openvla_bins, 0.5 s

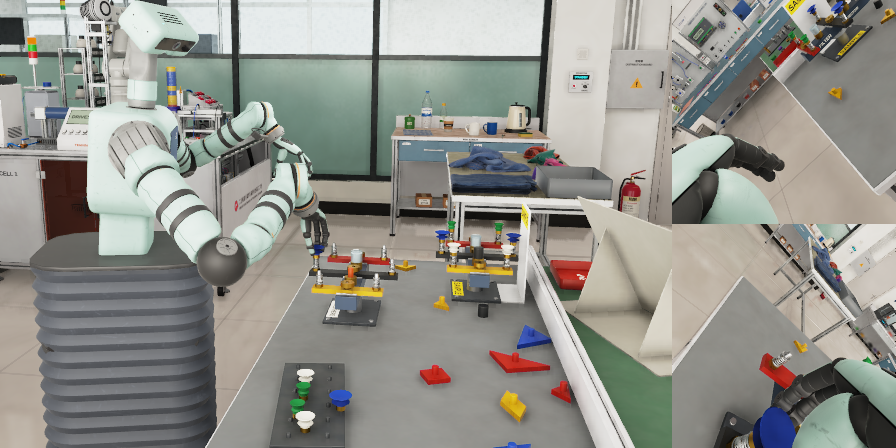R -45 56 1630, 8 97 22, 47 -24 85, 20, tips 12 21 104, 20 54 105, 5 52 105. L -132 -147 2119, -1 97 23, -100 -2 4, 81, tips 13 10 103, 18 -89 104, 3 -90 105. Base. Camera 1382, 1 -97 -23

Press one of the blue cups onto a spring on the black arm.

127 134 130 128 128 128 12 129 137 124 127 123 126 128 124 126 128 128 128 128 128 128 255 128 128 128 128 128 128 128 128 128 128 128 128
